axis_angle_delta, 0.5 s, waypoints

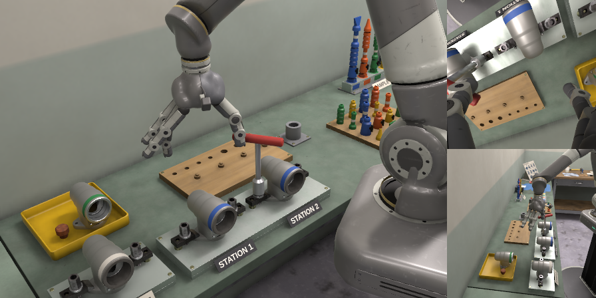R 521 -59 1034, -1 -1 -100, 80 60 -1, 142, tips 0 -84 176, 30 124 157, 0 81 178, -30 125 157. Camera 28 748 1567, 42 -76 -50, -89 -46 -5

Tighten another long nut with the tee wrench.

position: -4.1 -4.4 -0.1; rotation: 0.03 -0.02 1.00 21.4; gripper: 14.0; thumb: 0.0 0.1 -0.1; index: 0.0 -0.1 0.0; middle: 0.0 0.0 -0.1; ring: 0.0 0.0 0.0
